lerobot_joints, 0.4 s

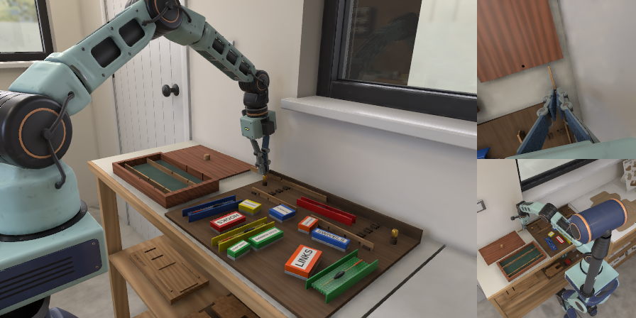R joints -24 56 -20 70 18 47 93, 684 144 35, 18 -1 -98, 98 0 18, 3. Torso joints 343. Base. Camera -46 -588 433, 61 72 -34, 76 -65 1
{"j1.pos": -24.5, "j2.pos": 56.1, "j3.pos": -19.6, "j4.pos": 69.8, "j5.pos": 18.1, "j6.pos": 47.1, "j7.pos": 93.2, "grip.pos": 2, "t1.pos": 343.5, "forward.pos": 0.0, "left.pos": 0.0, "turn_left.pos": 0.0}

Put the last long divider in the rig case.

{"j1.pos": -25.1, "j2.pos": 52.5, "j3.pos": -20.2, "j4.pos": 70.8, "j5.pos": 17.3, "j6.pos": 49.4, "j7.pos": 93.0, "grip.pos": 0, "t1.pos": 343.5, "forward.pos": 0.1, "left.pos": 0.0, "turn_left.pos": 0.0}
